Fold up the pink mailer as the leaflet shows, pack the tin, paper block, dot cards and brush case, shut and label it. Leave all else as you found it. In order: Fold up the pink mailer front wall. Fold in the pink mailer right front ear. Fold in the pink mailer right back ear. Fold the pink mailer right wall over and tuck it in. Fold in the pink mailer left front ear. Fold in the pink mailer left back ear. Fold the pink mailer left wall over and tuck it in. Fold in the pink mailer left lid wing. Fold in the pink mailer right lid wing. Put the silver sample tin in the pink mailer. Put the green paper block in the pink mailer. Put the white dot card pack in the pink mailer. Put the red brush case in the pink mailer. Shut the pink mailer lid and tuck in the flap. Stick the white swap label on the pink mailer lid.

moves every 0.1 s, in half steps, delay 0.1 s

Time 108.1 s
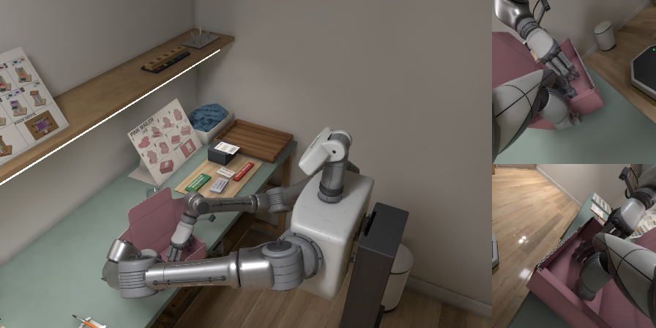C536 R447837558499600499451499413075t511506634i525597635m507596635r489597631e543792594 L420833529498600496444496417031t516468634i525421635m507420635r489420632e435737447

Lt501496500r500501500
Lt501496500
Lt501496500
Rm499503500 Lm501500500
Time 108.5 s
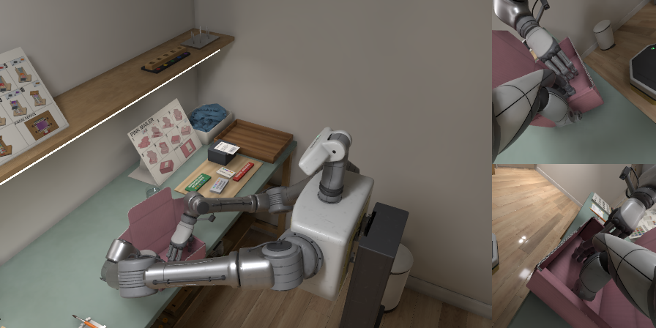C536 R447837558499600499451499413075t511506634i525597635m507596635r489597631e543792594 L419832528497600496444495418027t516463634i525421635m506419635r489420632e435736447

Lt500493497i500504499m500503499r500502499
Rt500500499 Lt502480492i499512498m500507498r500504499
Lt503469485i498518496m500511497r500506499
Lt503469485i498517496r500506499
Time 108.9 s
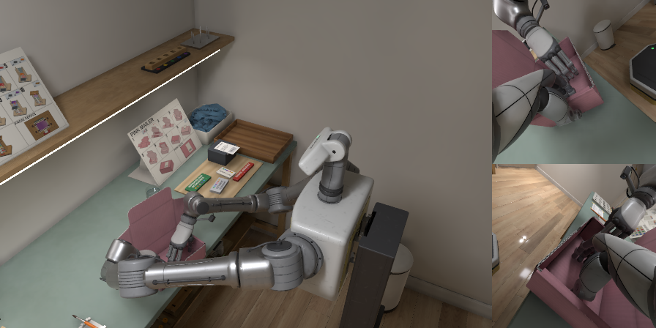C536 R447837558500600500451500413075t511505634i525597635m506597635r489597631e543791594 L419833528497600496444495417021t517459633i525424635m506421635r489420631e435736446

Lt503469485m500509498r500506499
Rt500500501m499503502 L503498501t503469485i499515496r500506499
Lt503470485
Rt500501501 Lt503470485i499514496m500507498r500505499
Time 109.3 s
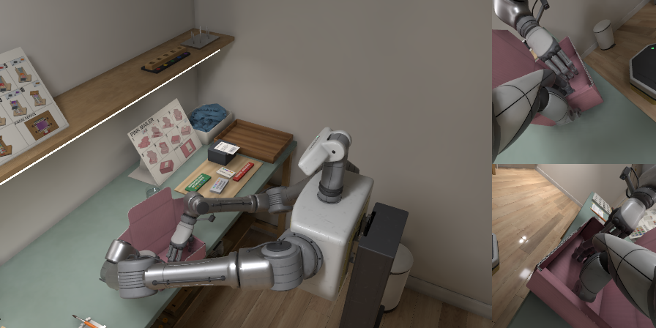C536 R447837558499600499451499413075t511505633i525597635m506596635r489597631e543792594 L419833528497600496444495417014t517457633i524428634m507425634r489424631e435736446

R503510501 Lt503470485m500507498r500505499
R502502499 Lt502471485
R500494496 Lt502473486i499511496m500505498
R498486492m500505501 Lt501474487i499512496r500503500
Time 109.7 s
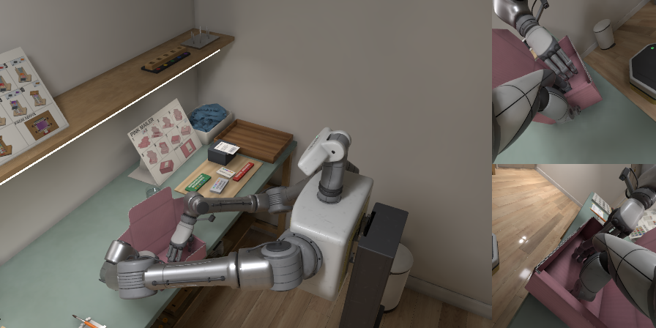C536 R447837558499600499451499413075t511504634i525597635m506595635r489597631e543792594 L418833528497600496444495417005t518452632i524432634m507430633r489428630e435736446

R497478490 Lt501475487
R497474490500502500500m501498499 Lt500476487i498514495m499507498r500504499
R498476492 Lt500476487i498515495
Rm500497499 Lt500476487r500504499
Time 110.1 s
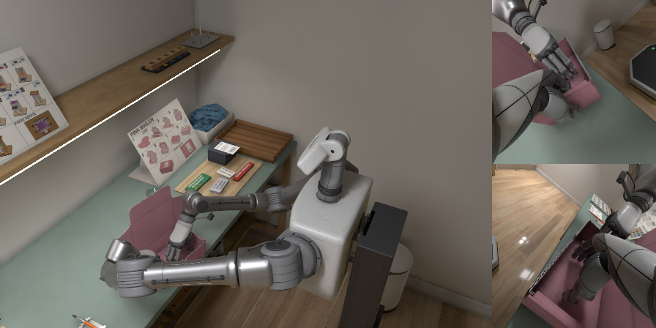C536 R446833557500600499451499413076t511506634i525597635m506599636r489597631e542791594 L419833528497600496444495418004t519450631i524431634m507429633r489428631e435736446

Lt500476488
Lt500476488
Lt499476488
Lt499476488
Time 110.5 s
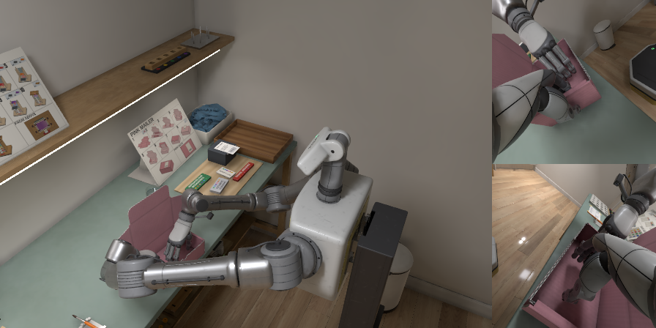C536 R446832556500600499450499413075t511506634i525597635m506596635r489597631e541790595 L419833528497600496444495418004t519451632i524431634m506430633r489429631e435736446

Lt499476487r500504499
L504498500t499476487
Lt498476488m500507498
Lt498476488
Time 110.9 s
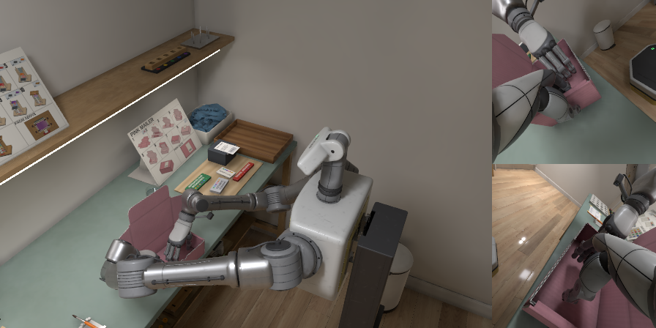C536 R446832556500600499450499413075t511506634i525597635m506596635r489597631e541790595 L419833528497600496444495418004t519451632i524431634m506430634r489429631e435736446

Lt498476488m500507497
Lt498476488
L504496498t497476488m500508497
R510498497500492500500 L518498491500494500500t497476488
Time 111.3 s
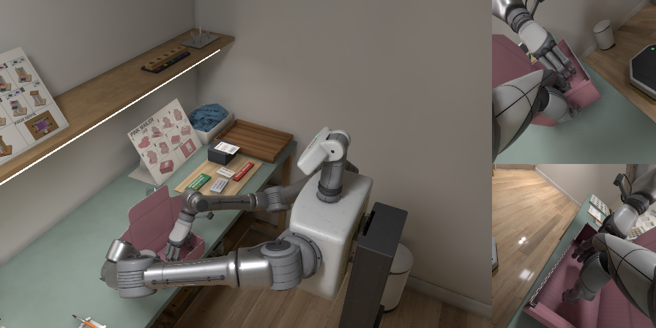C536 R446832556500600499450499413075t511506634i525597635m506596635r489597631e541790595 L419833528497600496444495418004t519451632i524431634m506430634r489429631e435736446

R519498497500484500500 L535498484500486500500t497476488
R525498496500480500500 L545498478500480500500t496476488r500504499
R527498495500480500500 L547496478500480500500t496476488i499516495
R519498497500486500500 L534496482500486500500t496477488
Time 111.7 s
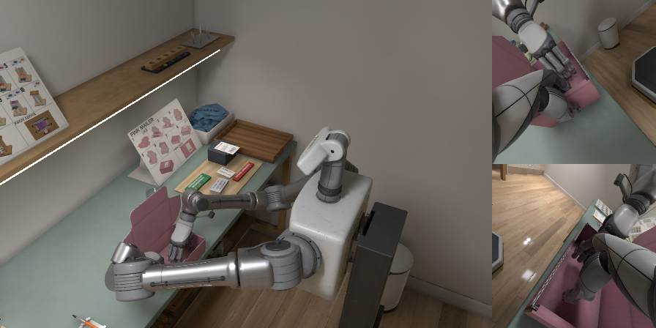C536 R448832556500600499458499409075t511506634i525597635m506596635r489597631e542790596 L425833526498600495451495413004t519451632i524431634m506430633r489430630e435733441

R508498498 Lt496476488
Lt495476488
L503500501500500500500t495476488
Lt495476488
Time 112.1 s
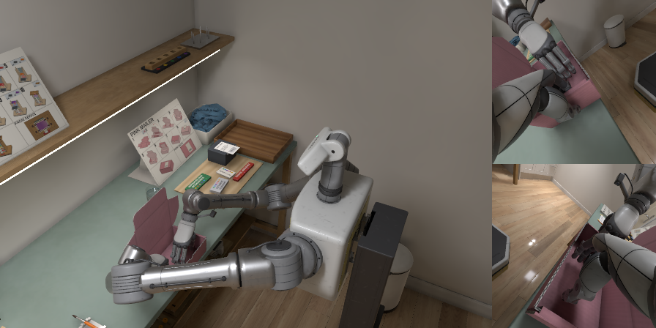C536 R451832555500600499464499407075t511506634i525597635m506596635r489597631e542789597 L429832524498600495456495410004t519451632i525431634m506430634r488430630e434731437

Lt495476488
Lt494477488m500508497
Lt494477488
R503498501 Lt494477488r501504499 B501498500
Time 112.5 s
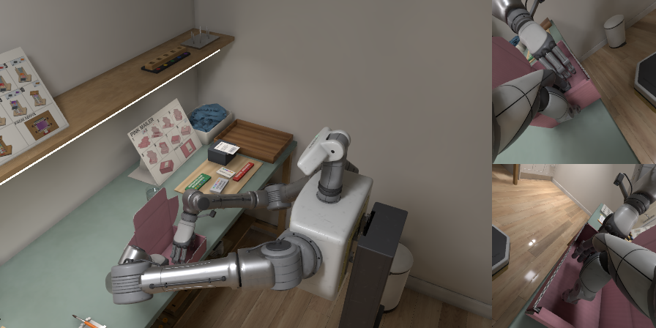C536 R451832555500600499464499407075t511506634i525597635m506596635r489597631e542789597 L429832524498600495456495410004t518451632i525431634m506430633r488430630e434731437

Lt494477489 B506491500
Lt493477488 B513479500
Lt493477488 B520466500
Lt493476488 B527456500
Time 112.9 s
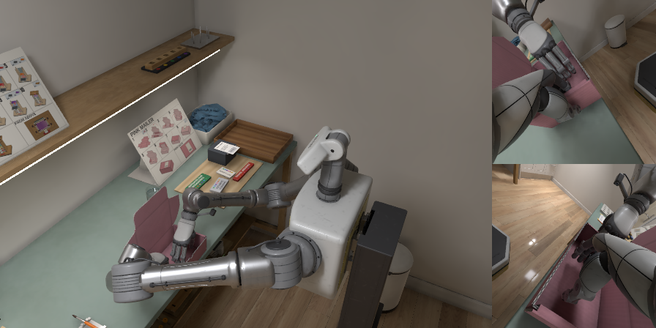C536 R450832559500600500464500407075t511506634i525597635m506596635r489597631e541789601 L428832527498600496456496410004t518451632i525431634m507431634r489431631e434731442

Lt494476488 B531450499
Lt494476488 B533446499
Lt494476488 B532447500
Lt494476488 B531450500
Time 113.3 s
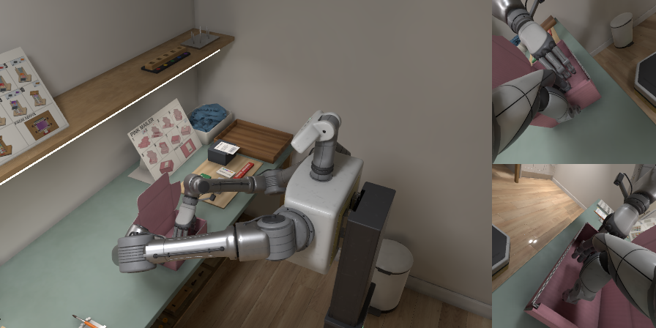C536 R449832584500600499464499407075t511506634i525597635m506596635r489597631e540789624 L427833552498600495456495410004t518451632i525431634m507431634r489431631e432731466

Lt494476488i499515495 B526458499
Lt494476488m500508496 B520467499
Lt494476488 B512480500
Lt494476488i498514495
